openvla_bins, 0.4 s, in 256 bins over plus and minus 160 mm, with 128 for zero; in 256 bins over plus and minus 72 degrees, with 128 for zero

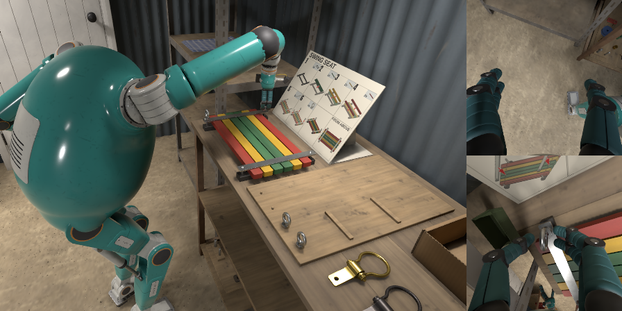R 129 -213 1316, -4 73 68, 2 68 -73, 30, tips 0 -24 145, 12 22 146, -12 23 147. L -551 4 1513, 36 54 76, 66 43 -62, 126, tips 0 75 145, 12 -74 147, -12 -74 147. Base. Camera 1441, 3 -83 -55

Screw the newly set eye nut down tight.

130 133 121 133 125 127 86 128 128 128 128 128 128 128 126 128 128 128 128 128 128 128 255 128 128 128 128 128 128 128 128 128 128 128 128
